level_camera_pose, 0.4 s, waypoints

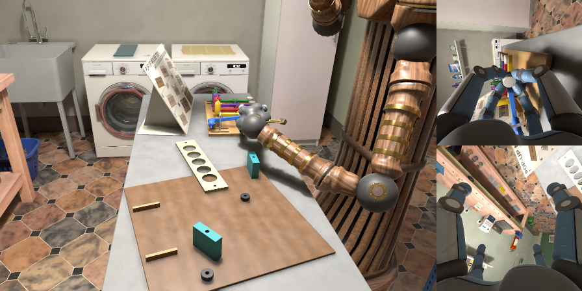R -200 -3 1272, -55 82 -17, 26 -3 -97, 195, tips 0 -110 179, 109 0 179, 0 109 179, -109 0 179. L 156 538 1288, 10 28 96, 72 64 -26, 25, tips 0 22 177, 22 0 178, -1 -23 177, -22 0 177. Base. Camera 611, 1 46 89, 100 -3 0
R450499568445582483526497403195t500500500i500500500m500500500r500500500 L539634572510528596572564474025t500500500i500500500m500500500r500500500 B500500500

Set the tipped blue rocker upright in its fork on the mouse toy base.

L539632572511540591570562465009t500485492i475501485m501524486r524500486
